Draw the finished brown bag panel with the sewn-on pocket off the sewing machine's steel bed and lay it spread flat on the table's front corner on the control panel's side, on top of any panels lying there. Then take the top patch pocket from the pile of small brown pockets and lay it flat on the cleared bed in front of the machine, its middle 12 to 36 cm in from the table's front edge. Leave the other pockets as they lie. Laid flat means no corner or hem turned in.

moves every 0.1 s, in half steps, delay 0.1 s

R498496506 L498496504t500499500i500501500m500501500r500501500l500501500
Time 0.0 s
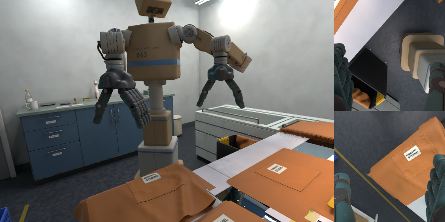C512 R454539412500600500598500480156t500404681i543593684m514593684r486593684l457593684e435484493 L562539466499600501402499520157t500597680i543407683m514407683r486407683l457407683e611490530

R494492506503500492500 L501492492500498500500t500494500i500506500m500506500r500506500l500506500
R489484507508500478500 L502488476500494500500t500488500i500512500m500512500r500512500l500512500
R481474511504500476500 L504482452500486500500t500488500i500512500m500512500r500512500l500512500
R477464516493502483500 L505478428498480500500t500490500i500511500m500511500r500511500l500511500
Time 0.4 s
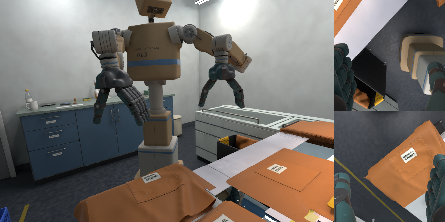C512 R452537412511599502597490480156t500404681i543593684m514593684r486593684l457593684e430484492 L563538460499600501401498515144t500587681i543417684m514417684r486417684l457417684e609492526

R476458522485504491500 L508472414498478500500t500490499i500511500m500511500r500511500l500511500
R478454524484504497500 L510470413498476500500t500490500i500511500m500511500r500511500l500511500
R478454522484504497500 L513470411496476502500t500490500i500511500m500511500r500511500l500511500
R476454520487504491500 L511472409494476504500t500490500i500511500m500511500r500511500l500511500
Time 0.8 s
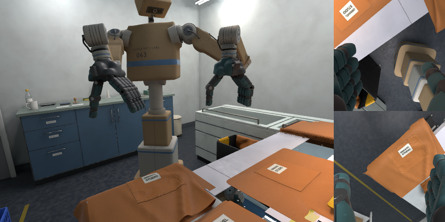C512 R448528416516598490596482479156t500404681i543593684m514593684r486593684l457593684e427495499 L565533441497600501400497498121t500577681i543430684m514430684r486430684l457430684e601493511

R472456520487504485500 L509470408494476504500t500490500i500511500m500511500r500511500l500511500
R470456522484502479500 L509470408494474502500t500490500i500511500m500511500r500511500l500511500
R470456522484502477500 L509470408494474502500t500490500i500511500m500511500r500511500l500511500
R472456522488502477500 L509470410494476500500t500490500i500511500m500511500r500511500l500511500
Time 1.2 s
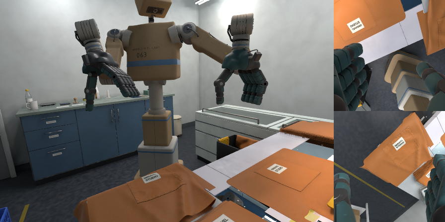C512 R442519420529593478592467480156t500404681i543593684m514593684r486593684l457593684e418502504 L567527420494600498402494479098t500567681i543443684m514443684r486443684l457443684e593490496

R474456520491502481500 L511470409496476498500t500490500i500511500m500511500r500511500l500511500
R475456518491502483500 L511470407500476496500t500490500i500512500m500512500r500512500l500512500
R475456518493502485500 L511470409502476494500t500490500i500512500m500512500r500512500l500512500
R474456520495500490500 L509472410505476492500t500489500i500512500m500512500r500512500l500512500
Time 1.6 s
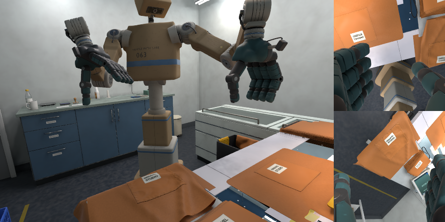C512 R438510423540587471587454482156t500404681i543593684m514593684r486593684l457593684e407504507 L570522400496600499407496463075t500556681i543456684m514456684r486456684l457456684e579482479

R477460518497500492500 L506474422503478492500t500489500i500512500m500512500r500512500l500512500
R481466515496502494500 L505476438498482494500t500489499i500506499m500506499r500506499l500506499
R485470515498502494500 L508478448496484496500t500488499i500505499m500505499r500505499l500505499
R487472513498500494500 L507480454494486498500t500488500
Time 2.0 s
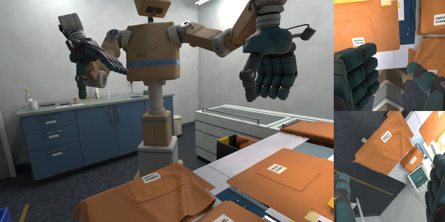C512 R434503426543584468585450482156t500404681i543593684m514593684r486593684l457593684e400503508 L571518384498600502414499450053t500545681i543467683m514467683r486467683l457467683e566466466

R487476511496500494500 L505482462488488505500t500499500i500501500m500501500r500501500l500501500
R487482509496500496500 L504486472481490509500t500494499i500504500m500504500r500504500l500504500
R493488508498500498500 Lt500497499i500501500m500501500r500501500l500501500
L502496504t500495500
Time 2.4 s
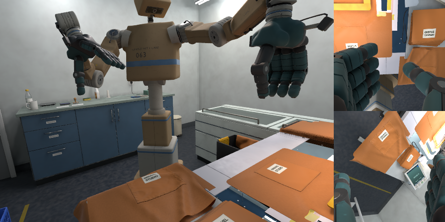C512 R432499427546582466583447483156t500404681i543593684m514593684r486593684l457593684e395503509 L572516376494600494417492444044t500539680i543469683m514469683r486469683l457469683e565460464

Lt500495500
Lt500495499i500502500m500502500r500502500l500502500
Lt500500501i500500501m500500501r500500501l500500501
Lt500498500i500501500m500501500r500501500l500501500
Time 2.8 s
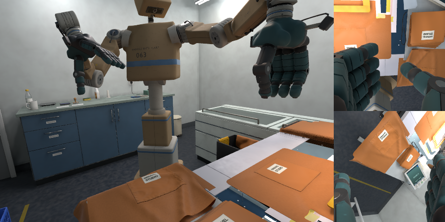C512 R432499427546582467583447483156t500404681i543593684m514593684r486593684l457593684e395503509 L572516376495600493417492444040t500535680i543470683m514470683r486470683l457470683e565460464

R498496506 Lt500499500i500499500m500499500r500499500l500499500
R498494506 Lt500499500
hold
hold
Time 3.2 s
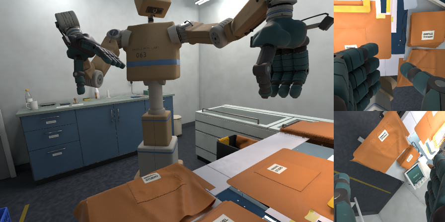C512 R432499428546582467583447483156t500404681i543593684m514593684r486593684l457593684e395503509 L572516376495600493417492444040t500535680i543469683m514469683r486469683l457469683e565460464

hold
R498498504 L495496508
R498504504e500504496 L495502508e485490491
R498514504e500514494 L497512510e487500491
R498524504e502522494 L497522512e487510491
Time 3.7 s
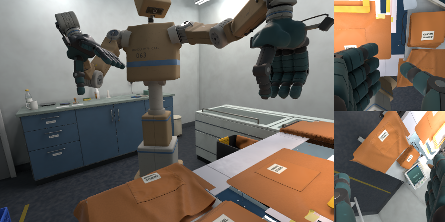C512 R432501428546582467583447483156t500404681i543593684m514593684r486593684l457593684e395505509 L572518376495600493417492444040t500535680i543469683m514469683r486469683l457469683e565462464

R498530504e502528494 L497528510e487516491
R500538504e502536496 L497536508e487522491
R498546504e504542496 L497546508e487528491
R498550502e504544500 L497550510e487532491
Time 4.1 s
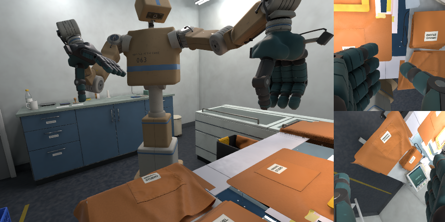C512 R432510428546582467583447483156t500404681i543593684m514593684r486593684l457593684e395513509 L572527376495600493417491444040t500535680i543469683m514469683r486469683l457469683e565471464

R498546502e504542498 L497544510e486530493
R500538504e502538494 L495536508e487526491
R500538504e502538494 L495536508e487526491
R498538504e500538494 L497536510e487526491
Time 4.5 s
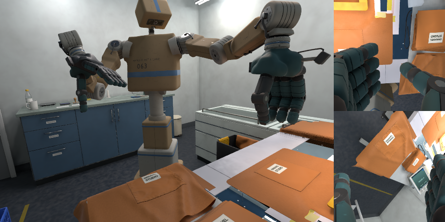C512 R432520428546582467583447483156t500404681i543593684m514593684r486593684l457593684e395523510 L572537376495600493417492444040t500535680i543469683m514469683r486469683l457469683e565480464

R498540504e500538494 L497538510e489528491
R498540502e500538494 L497538508e489528491
R498540502e500538494 L497538508e489528491
R500538504e500538494 L497538508e489528491
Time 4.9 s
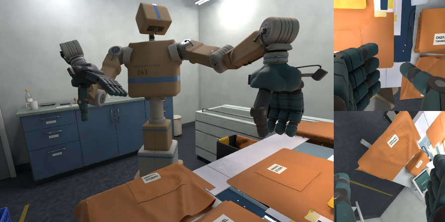C512 R432529428546582467583447483156t500404681i543593684m514593684r486593684l457593684e395532510 L572546376495600493417492444040t500535680i543469683m514469683r486469683l457469683e565490464

R498536504e500538494 L497536508e489528491
R498540504e500540494 L497538510e489530491
R498542502e502540494 L497538508e489530491
R500540502e502540494 L497538508e489530491
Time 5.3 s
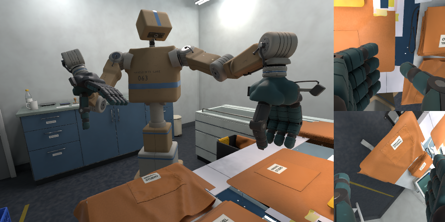C512 R432538428546582467583447483156t500404681i543593684m514593684r486593684l457593684e395542509 L572556376495600493417492444040t500535680i543469683m514469683r486469683l457469683e566500464

R500536504500500498500e501538492 L498534506e489528491
R498536504e500538494 L497536508e489530491
R498536504e500538494 L497536508e489530491
R498538502e503538492 L497536508e491530491
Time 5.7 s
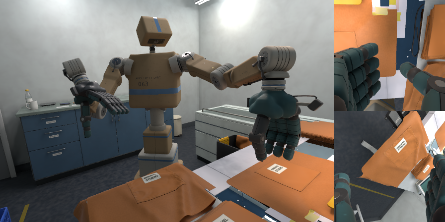C512 R432547428547582467583446483156t500404681i543593684m514593684r486593684l457593684e395550509 L572564376495600493417492444040t500535680i543469683m514469683r486469683l457469683e566510464

R498538502e503540492 L498536506e491532491
R498540502e503540492 L498538506e491534491
R498540504e502542494 L497540508e491534491
R498538504e502540494 L499538508e491534491
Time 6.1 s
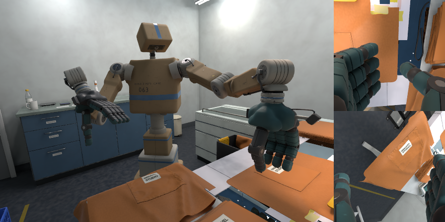C512 R432556428547582467583446483156t500404681i543593684m514593684r486593684l457593684e394560509 L572574376495600493417492444040t500535680i543469683m514469683r486469683l457469683e567520464

R500534504e503538492 L500534506e491532489
R500536502e503538490 L498534506e491534489
R498538502e501540492 L496536506e491536489
R498534502e499538490 L498532506e493536489
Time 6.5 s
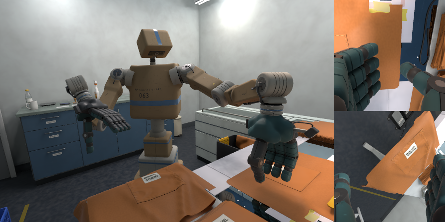C512 R432565428547582467583446483156t500404681i543593684m514593684r486593684l457593684e394569508 L572582377495600493417492444040t500535680i543469683m514469683r486469683l457469683e568530463

R498524504e497532486 L498524506e493532489
R498514504e499522488 L498514506e493520489
R498506504 L500504506
L500496506
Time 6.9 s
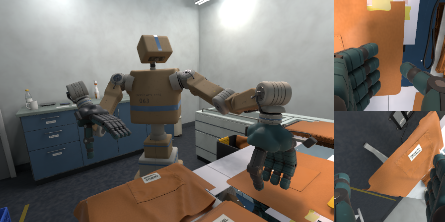C512 R432569428547582467583446483156t500404681i543593684m514593684r486593684l457593684e393575507 L572587376495600493417491444040t500535680i543469683m514469683r486469683l457469683e569537463

hold
hold
hold
hold
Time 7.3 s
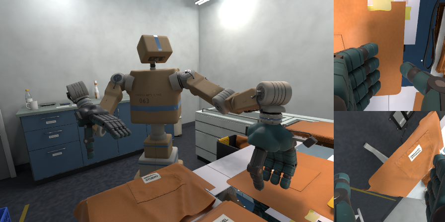C512 R432569428547582467583446483156t500404681i543593684m514593684r486593684l457593684e393575507 L572587377495600493417491444040t500535680i543469683m514469683r486469683l457469683e569536463

L498498504
L500502504502500498500
L502506504504500496500
L502506506504502496500
L502506506504502494500
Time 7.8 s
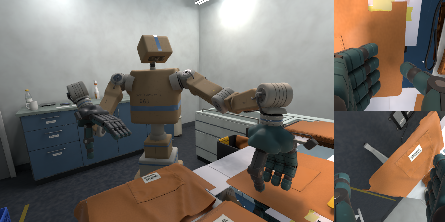C512 R432569428547582467583446483156t500404681i543593684m514593684r486593684l457593684e393575507 L573588376496600495417494444040t500535680i543469683m514469683r486469683l457469683e566534462

L502506506504500494500
L502506506504500496500
L502506506504502496500
R500496502 L499506508
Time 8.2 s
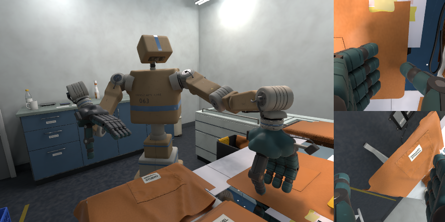C512 R432569428547582467583446483156t500404681i543593684m514593684r486593684l457593684e393575507 L574590376499600499416499445040t500535680i543469683m514469683r486469683l457469683e563530459

L497504508
L499506510
L497506510
L495506510
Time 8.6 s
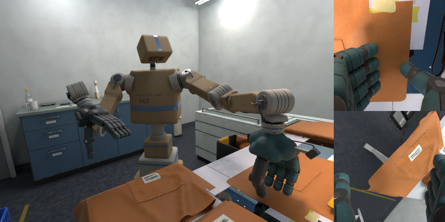C512 R432569428547582467583446483156t500404681i543593684m514593684r486593684l457593684e393575507 L574593376500600500416500446040t500535680i543469683m514469683r486469683l457469683e562531459

L495504510
L497504510
L497506510
L497506510
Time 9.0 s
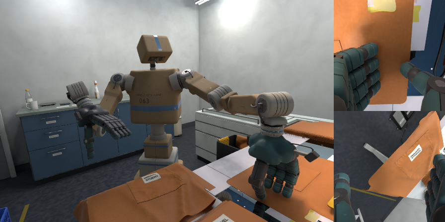C512 R432569428547582467583446483156t500404681i543593684m514593684r486593684l457593684e393575507 L574595376500600500416500446040t500535680i543469683m514469683r486469683l457469683e562531459

L497494510
hold
hold
hold
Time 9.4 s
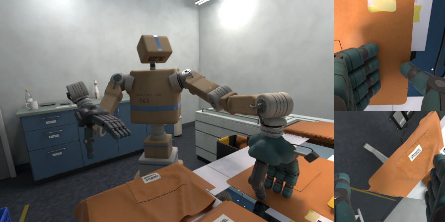C512 R432569428547582467583446483156t500404681i543593684m514593684r486593684l457593684e393575507 L574595376500600500416500446040t500535680i543469683m514469683r486469683l457469683e562531459

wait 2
L497496510
L497498510
L497500510t500498500i500502500m500502500r500502500l500502500
Lt500495500i500504500m500504500r500504500l500504500
Li500504500m500504500r500504500l500504500
L495500510t500495500i500504500m500504500r500504500l500504500
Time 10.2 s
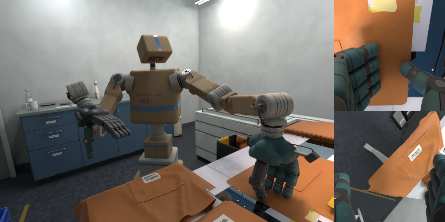C512 R432569428547582467583446483156t500404681i543593684m514593684r486593684l457593684e393575507 L574595376500600500416500446036t500533680i543471683m514471683r486471683l457471683e562531459

Lt500495500i500504500m500504500r500504500l500504500
Li500504500m500504500r500504500l500504500
L495500510t500496500i500504500m500504500r500504500l500504500
Lt500496500i500504500m500504500r500504500l500504500
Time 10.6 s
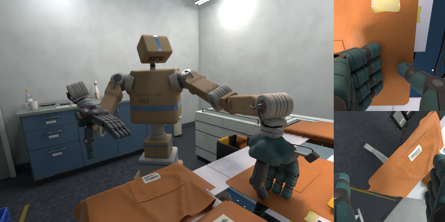C512 R432569428547582467583446483156t500404681i543593684m514593684r486593684l457593684e393575507 L574595376500600499416500445027t500528680i543476683m514476683r486476683l457476683e562531459

Lt500496500i500504500m500504500r500504500l500504500
L495502512t500496500i500504500m500504500r500504500l500504500
Lt500496500i500504500m500504500r500504500l500504500
L495504512t500496501i500504501m500504501r500504501l500504501
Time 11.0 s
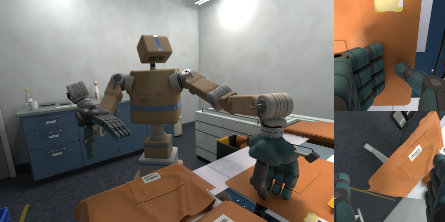C512 R432569428547582467583446483156t500404681i543593684m514593684r486593684l457593684e393575507 L574595376501600499416500445018t500524680i543480683m514480683r486480683l457480683e562532459

Lt500496501
Lt500495500i500504500m500504500r500504500l500504500
Lt500494500i500505500m500505500r500505500l500505500
L495504512t500494500i500505500m500505500r500505500l500505500
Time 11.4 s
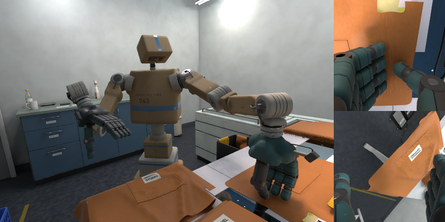C512 R432569428547582467583446483156t500404681i543593684m514593684r486593684l457593684e393575507 L574595376501600499416500445010t500520681i543485683m514485683r486485683l457485683e561531459

Lt500495500i500504500m500504500r500504500l500504500
Lt500495500i500505500m500505500r500505500l500505500
Lt500494500i500505500m500505500r500505500l500505500
hold
